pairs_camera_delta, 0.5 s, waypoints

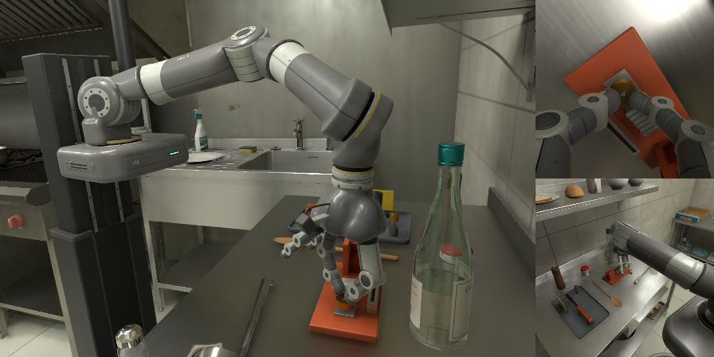R 128 176 591, 1 95 30, -54 -25 81, 8, tips 0 -17 176, 30 125 157, 0 15 179, -30 125 157. Camera 389, -5 -97 -25

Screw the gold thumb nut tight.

position x=+0 y=-2 z=-1 rotation rx=-3.0 ry=-57.5 rz=-14.8 grip=-1 thumb thumb_x=+0 thumb_y=+0 thumb_z=-1 index index_x=+0 index_y=+0 index_z=+0 middle middle_x=+0 middle_y=-1 middle_z=+0 ring ring_x=+0 ring_y=-1 ring_z=+1
